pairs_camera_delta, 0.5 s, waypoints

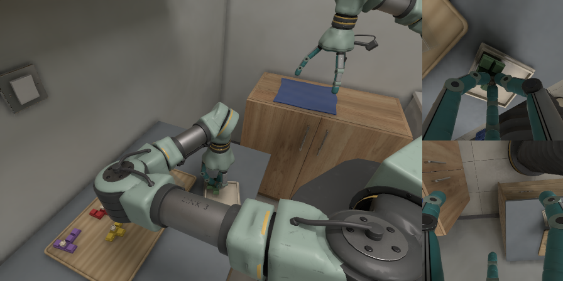R 360 -202 749, -3 77 64, -85 31 -42, 142, tips 0 -82 147, 71 41 147, -71 41 147. L 18 130 747, -3 76 65, 57 -52 63, 9, tips 0 12 146, 12 -6 146, -11 -7 146. Base. Camera 1453, 3 -77 -64

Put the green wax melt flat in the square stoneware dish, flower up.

R: position x=+0 y=+0 z=+0 rotation rx=+0.1 ry=+0.0 rz=+0.0 | L: position x=-1 y=+10 z=+8 grip=-9 thumb thumb_x=+0 thumb_y=-4 thumb_z=-2 index index_x=-5 index_y=+4 index_z=-3 middle middle_x=+6 middle_y=+2 middle_z=-3 | base forward=+0 left=+0 turn_left=+0.0
